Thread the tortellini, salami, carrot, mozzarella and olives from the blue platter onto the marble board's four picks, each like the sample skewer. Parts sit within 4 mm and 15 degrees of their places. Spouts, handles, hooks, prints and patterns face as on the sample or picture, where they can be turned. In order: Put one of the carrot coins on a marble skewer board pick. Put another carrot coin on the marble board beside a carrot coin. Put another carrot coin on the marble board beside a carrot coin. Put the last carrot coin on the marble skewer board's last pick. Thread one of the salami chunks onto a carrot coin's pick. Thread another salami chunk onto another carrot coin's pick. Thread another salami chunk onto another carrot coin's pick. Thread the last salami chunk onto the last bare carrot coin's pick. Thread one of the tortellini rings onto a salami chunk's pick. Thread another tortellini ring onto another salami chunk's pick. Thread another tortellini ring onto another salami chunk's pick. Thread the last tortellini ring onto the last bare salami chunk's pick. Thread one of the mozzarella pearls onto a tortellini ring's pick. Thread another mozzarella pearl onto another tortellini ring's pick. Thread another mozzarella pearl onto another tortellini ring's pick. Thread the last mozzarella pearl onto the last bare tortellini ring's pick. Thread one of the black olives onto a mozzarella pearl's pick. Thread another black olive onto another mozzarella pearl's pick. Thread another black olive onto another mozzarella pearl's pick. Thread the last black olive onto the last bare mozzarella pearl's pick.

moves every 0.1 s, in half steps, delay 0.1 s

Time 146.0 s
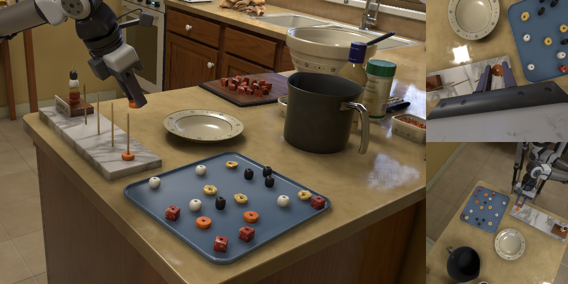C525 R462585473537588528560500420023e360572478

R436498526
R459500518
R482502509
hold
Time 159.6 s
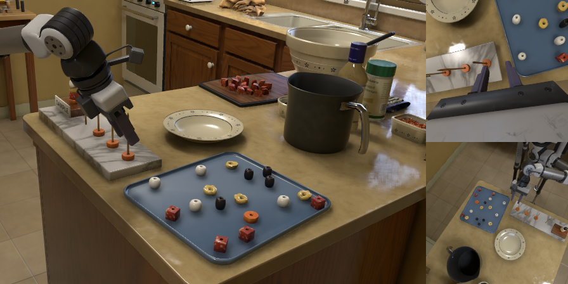C525 R464599457537588529561500421036e362573479

R587510441
R590510443
R590512443
R591516449
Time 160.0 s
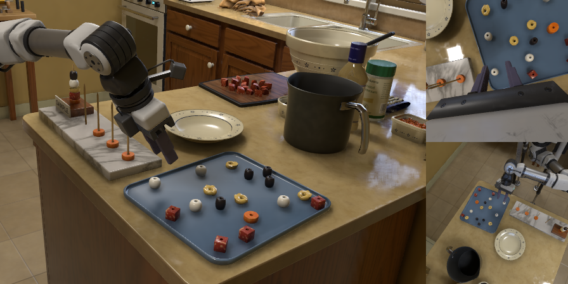C525 R484601444537588529561500420036e387565481

R592516452
R593518453
R593518453
R591518456
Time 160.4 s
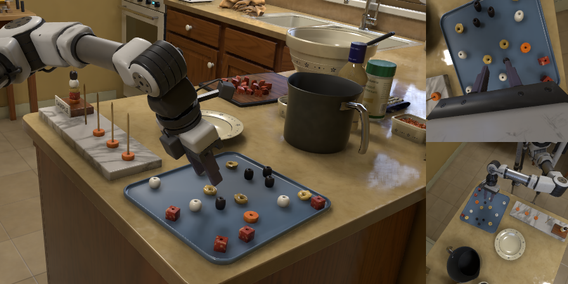C525 R504604433537588529561500421036e411562477

R583518460
R564514471
R544510482
R522506493
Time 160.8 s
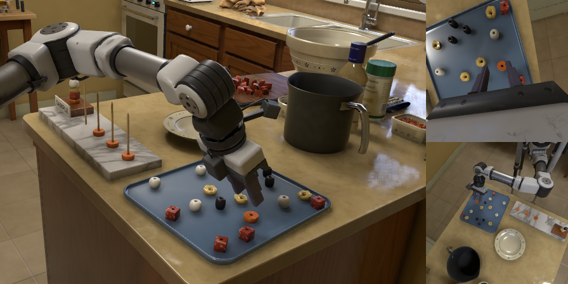C525 R520608425537588529561500421036e429562469

R507502497
hold
hold
R499510502499500502500
R499522502e502518504
